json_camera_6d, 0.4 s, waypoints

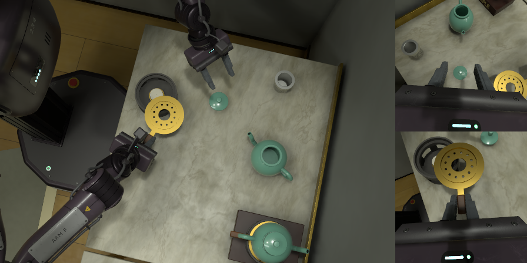R -138 20 1318, 31 -34 89, 85 51 -10, 15. L 61 -142 1252, 35 65 67, -81 57 -12, 52. Base. Camera 1393, 1 -20 -98
{"right": {"position": [-0.138, 0.020, 1.318], "rotation": [0.422, -0.789, -0.447, 0.854, 0.512, -0.097], "gripper": 0.015}, "left": {"position": [0.061, -0.142, 1.252], "rotation": [0.460, 0.508, -0.728, -0.815, 0.568, -0.119], "gripper": 0.052}, "base": [0.000, 0.000, 0.000]}

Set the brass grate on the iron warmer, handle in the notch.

{"right": {"position": [-0.141, -0.035, 1.335], "rotation": [0.233, -0.867, -0.440, 0.958, 0.283, -0.049], "gripper": 0.008}, "left": {"position": [0.061, -0.141, 1.252], "rotation": [0.460, 0.508, -0.729, -0.815, 0.567, -0.119], "gripper": 0.052}, "base": [0.000, 0.000, 0.000]}
